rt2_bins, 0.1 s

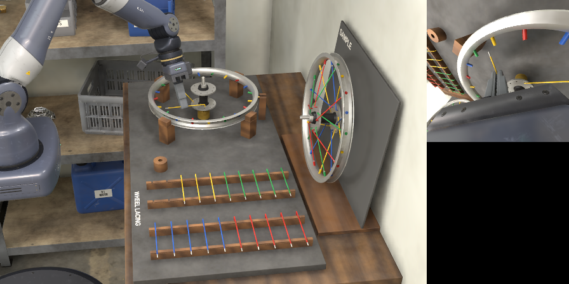R 526 148 95, 17 -36 -92, -11 92 -38, 1. Base. Camera 334 -1432 1036, 14 82 -56, 98 -17 0

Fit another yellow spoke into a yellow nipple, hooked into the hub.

0 127 130 127 127 128 129 254 128 128 128
